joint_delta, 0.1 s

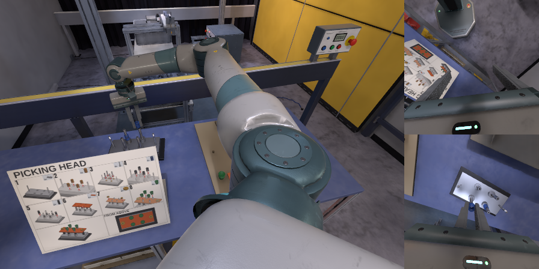R joints 87 58 -99 79 -90 78 -122, 648 -501 155, 0 0 -100, 61 79 0, 18. L joints 85 35 -63 120 -81 113 -94, 499 155 366, 0 0 -100, 0 100 0, 128. Torso joints 811. Base. Head -62 45. Camera 94 -74 719, 33 -63 -70, -89 -46 0

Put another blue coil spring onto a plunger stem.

R497500499500499497501482 B500500500
